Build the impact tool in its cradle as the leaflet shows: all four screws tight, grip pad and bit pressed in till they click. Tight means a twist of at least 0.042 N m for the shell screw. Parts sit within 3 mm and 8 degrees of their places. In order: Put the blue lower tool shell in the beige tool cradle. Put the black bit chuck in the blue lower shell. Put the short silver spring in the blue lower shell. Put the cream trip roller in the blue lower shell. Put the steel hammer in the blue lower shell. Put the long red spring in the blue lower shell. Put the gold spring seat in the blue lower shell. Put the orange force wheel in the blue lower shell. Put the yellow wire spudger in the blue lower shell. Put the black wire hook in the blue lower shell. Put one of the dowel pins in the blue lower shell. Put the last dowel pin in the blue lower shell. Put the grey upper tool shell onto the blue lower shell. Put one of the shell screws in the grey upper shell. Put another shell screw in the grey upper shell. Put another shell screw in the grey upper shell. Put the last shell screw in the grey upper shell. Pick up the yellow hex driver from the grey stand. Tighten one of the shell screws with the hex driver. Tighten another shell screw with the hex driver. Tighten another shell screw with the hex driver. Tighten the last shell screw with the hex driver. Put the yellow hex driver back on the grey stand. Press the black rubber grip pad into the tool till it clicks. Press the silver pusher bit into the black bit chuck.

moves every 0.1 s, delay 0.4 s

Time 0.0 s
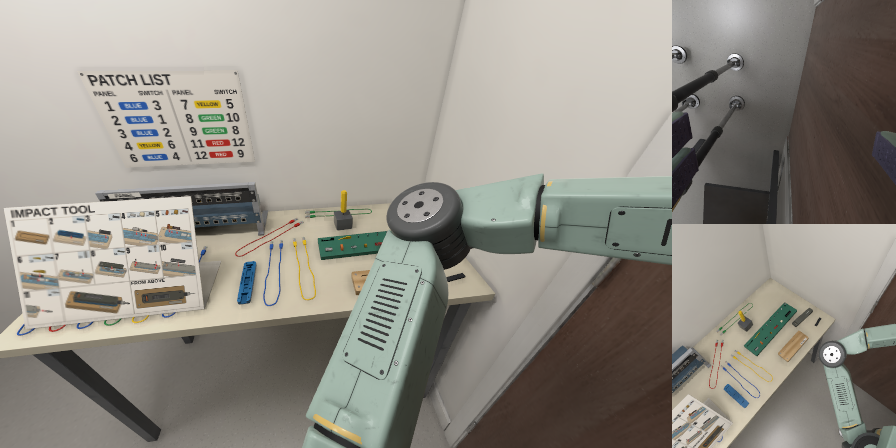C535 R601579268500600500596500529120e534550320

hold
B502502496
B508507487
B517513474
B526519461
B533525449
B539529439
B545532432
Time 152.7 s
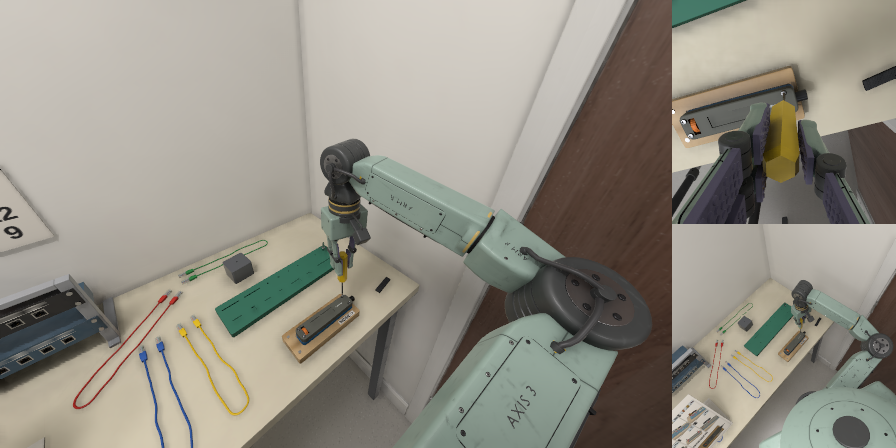C535 R506602357500600500591500542020e568562294

R500503499500506500500
R500504499500512500500
R500504500500519500500
R500502500500533500500
R500501500500547500500
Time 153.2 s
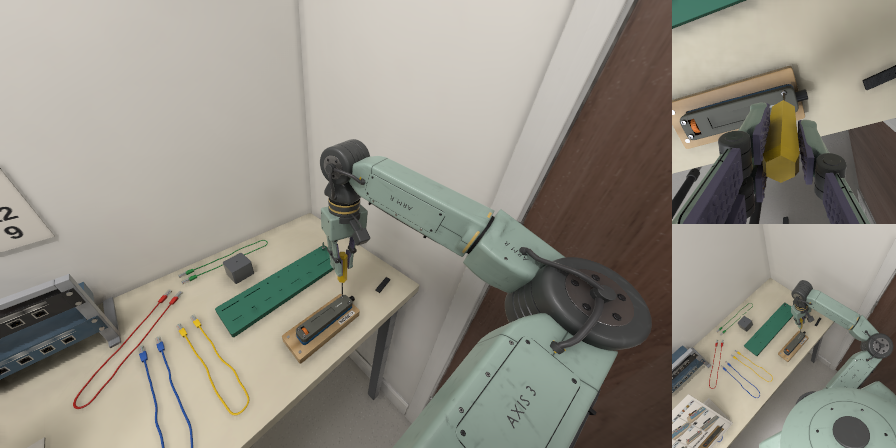C535 R506603357500600500592500539020e568562294

R500501500500555500500
R500501500500555500500e497480493
R500501500500555500500
R500501500500556500500
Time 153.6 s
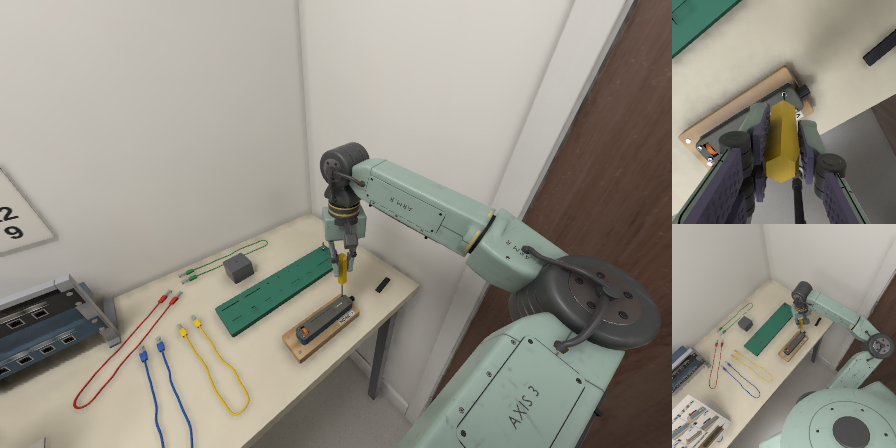C535 R506604357500600500600500493020e568559293

R500501500500555500500e499497499
R500501500500556500500
R500501500500556500500e501504501
R500501500500557500500
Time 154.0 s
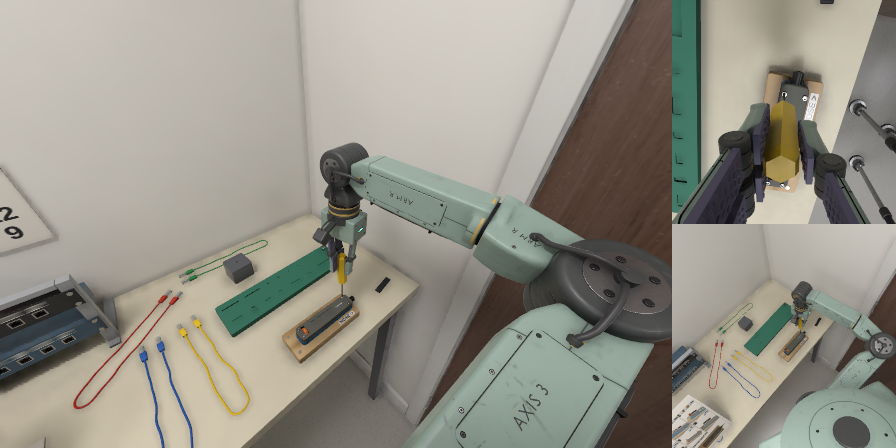C535 R506604357500600500572500431020e567553291

R500501500500557500500e501502500
R500501500500556501500e501502500
R500501500500556500500e501500499
R500501500500555500500e501501500
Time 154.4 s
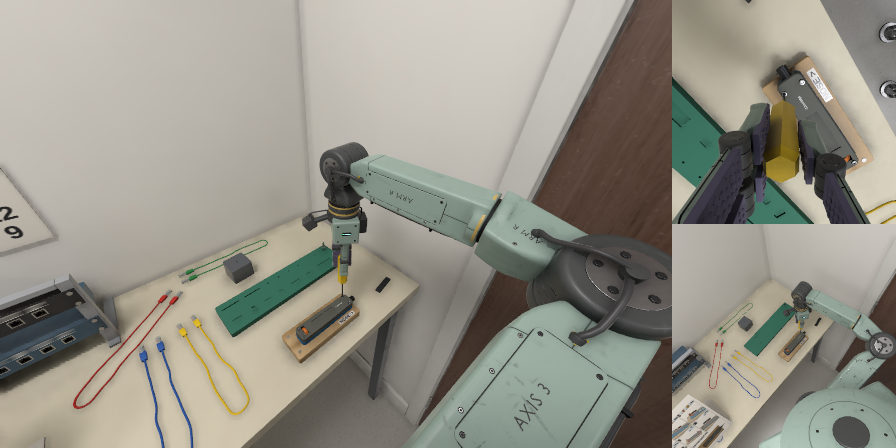C535 R506604357500600500499500400020e567551290

R500501500500557500500e501501500
R500501500500556500500e501504501
R500501500500556500500
R500501500500556500500e500502501
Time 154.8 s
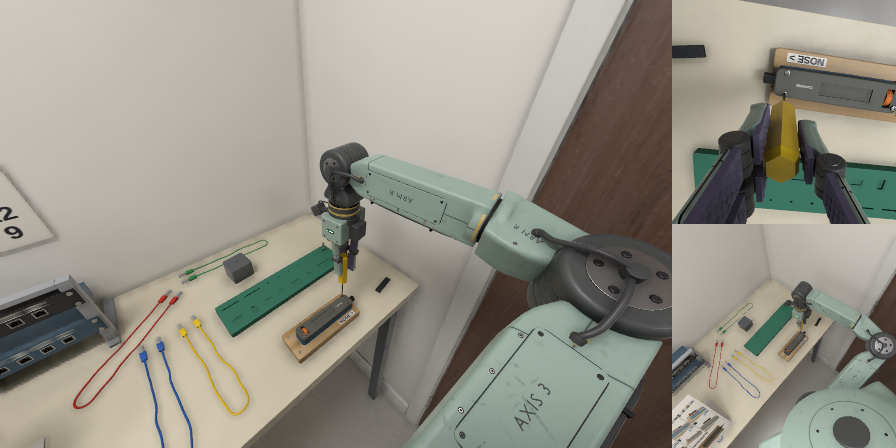C535 R506604357500600500427500431020e566550290

R500501500500556500500e501501500
R500501500500555500500e500502501
R500501500500555500500e500500500
R499501500500556500500e501504501
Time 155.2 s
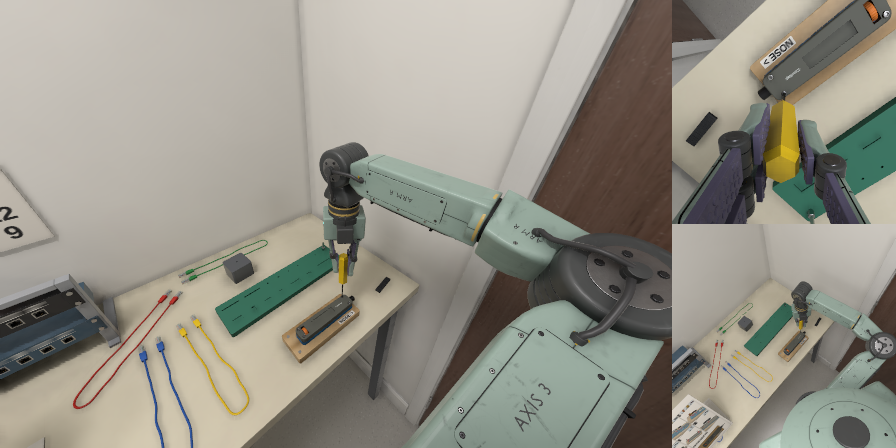C535 R506604357500600500401500517020e567550290

R500501500500557500500e501503501
R500501500500556500500e499498500
R500501500500555501500e500500500
R500501500500551500500e499498500
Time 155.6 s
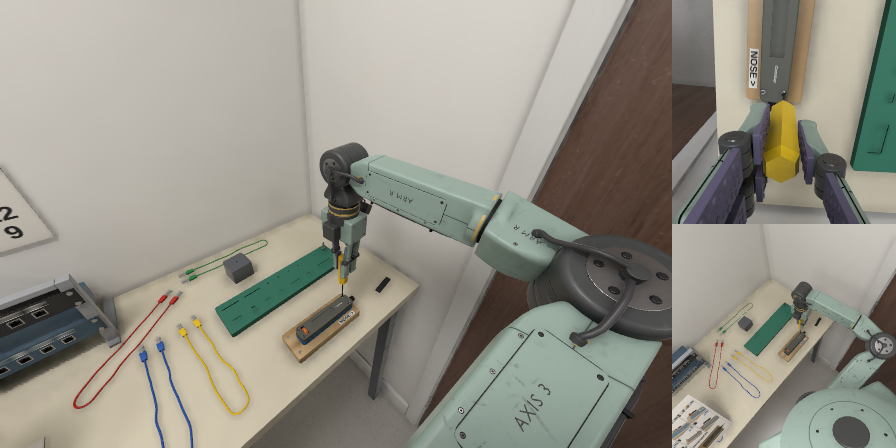C535 R506604357500600500444500583020e567551290

R500501500500534500500
R500501500500512500500
hold
hold
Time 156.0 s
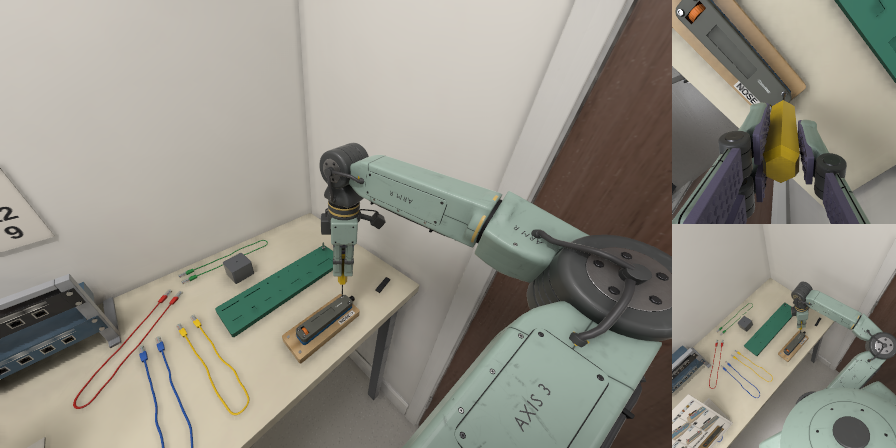C535 R506604357500600500520500598020e567550290

R500497500500498500500
R500493500500497500500
R500493500500496500500
R499497500500491500500
R499500500500473500500
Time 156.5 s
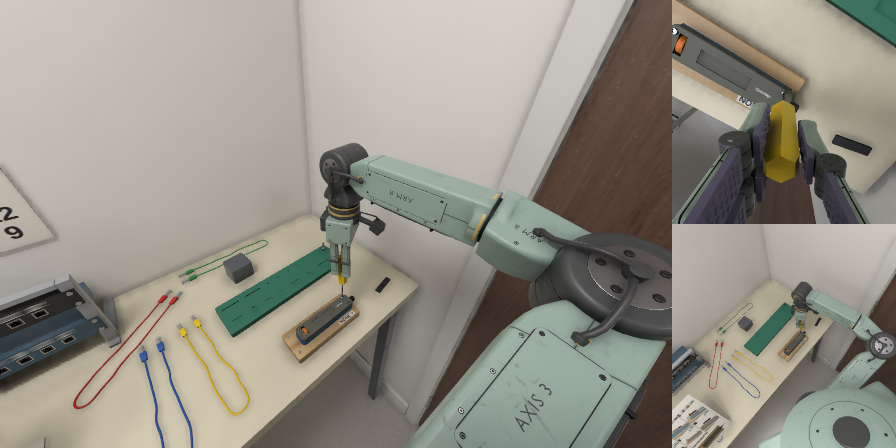C535 R506604357500600500531500595020e566550290

R500501500500454500500
R500500500500445500500
R500500500500443500500
R500500501500443500500
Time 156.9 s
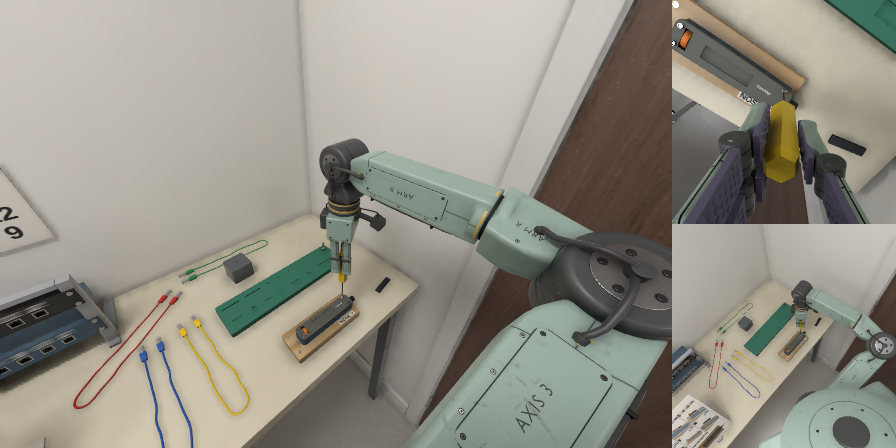C535 R506602357500600500524500597020e566549290

R500501501500444499500e500506503
R500500500500443499500
R500500499500443500500e501504501
R501500500500442500500e501500499
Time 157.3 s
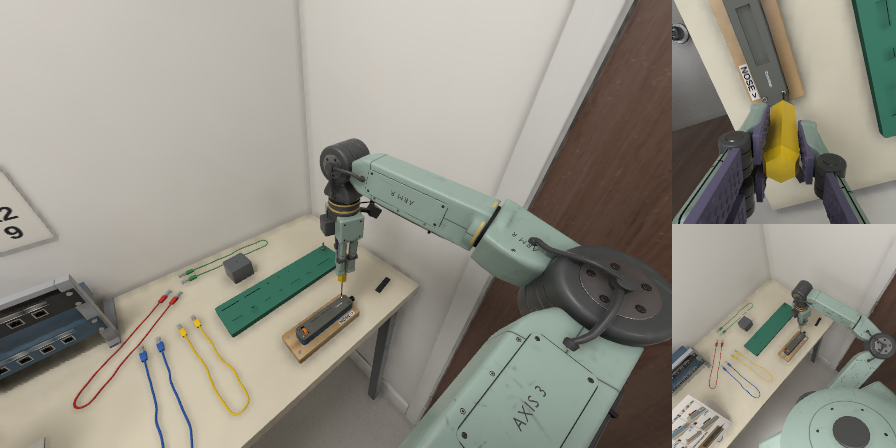C535 R506602357500600500452500588020e568556292

R501500500500443500500e500500500
R500500500500443500500e500496498
R500500500500444500500
R500500500500444500500e500503501
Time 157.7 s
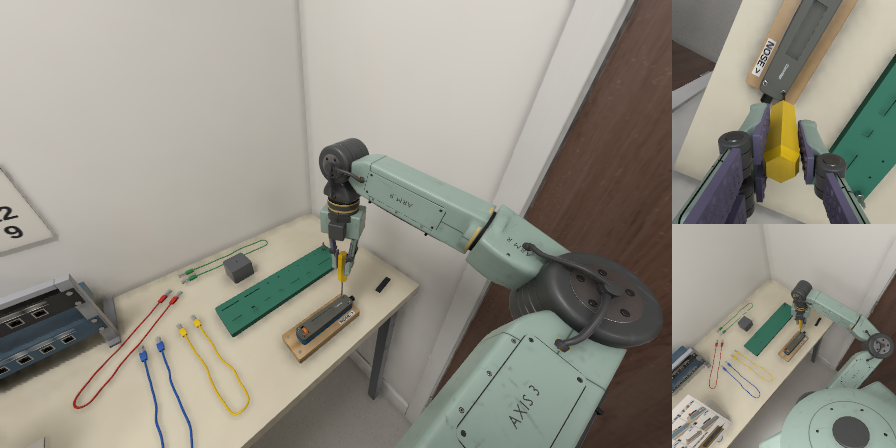C535 R506602357500600500401500515020e568559293

R500500500500443500500e500498499
R500500500500444500500
R500500500500442500500e500497499
R500501501500443500500e499498500
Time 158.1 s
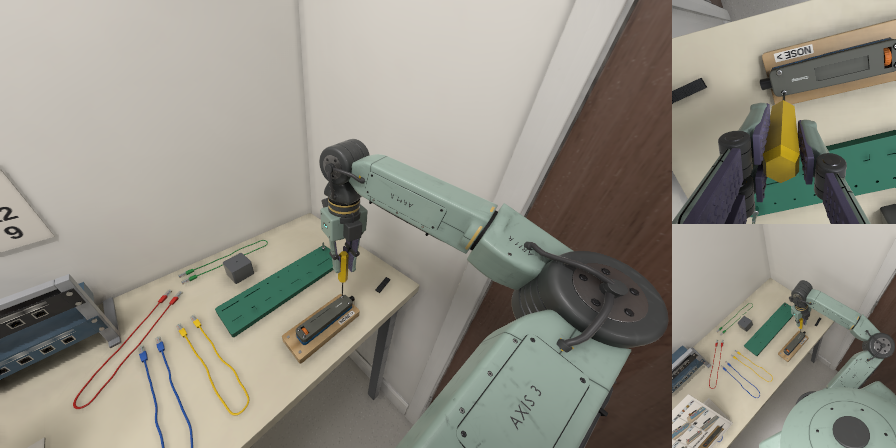C535 R506602357500600500416500446020e568559293

R500500500500444500500e500502501
R500500500500443500500e500500500
R500500500500443500500
R500500500500444500500e499496499
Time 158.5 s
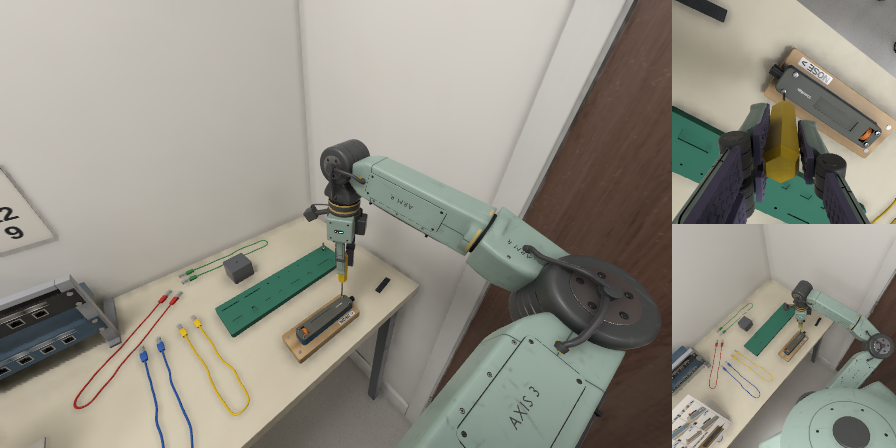C535 R506602357500600500484500401020e568559293

R500500500500443500500e499496499
R500499500500443499500e500501501
R500500500500444500500e500500500
R500501500500442500500
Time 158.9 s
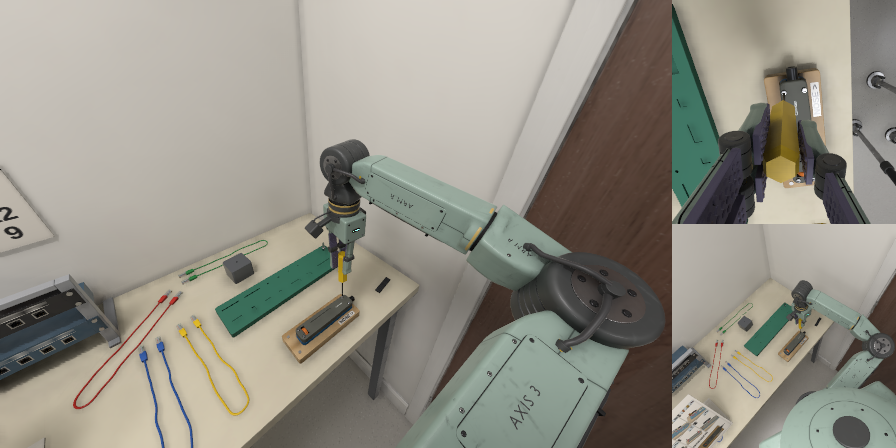C535 R506602357499600500569500428020e568560293

R500500500500446500500
R499500500500467500500
R500500500500488500500
R500500500
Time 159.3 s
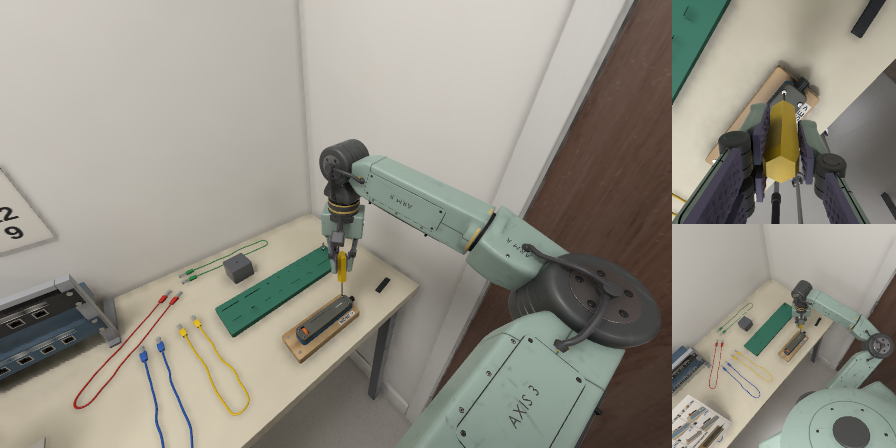C535 R506602357500600500600500503020e568560293

hold
hold
R500501500500502500500
R500502500500506500500
